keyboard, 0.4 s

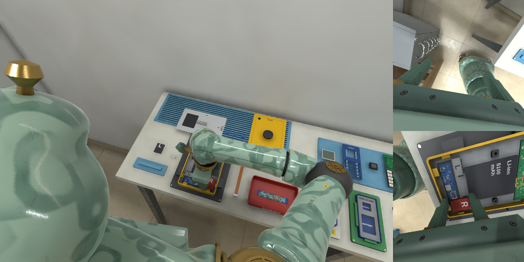R 17 715 317, 0 100 -1, 31 1 95, 43. L -440 619 390, 0 100 0, 99 0 -14, 110. Base. Camera 751, -1 81 59, 100 1 0

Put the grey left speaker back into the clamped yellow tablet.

R> a40 r13 w36 z8
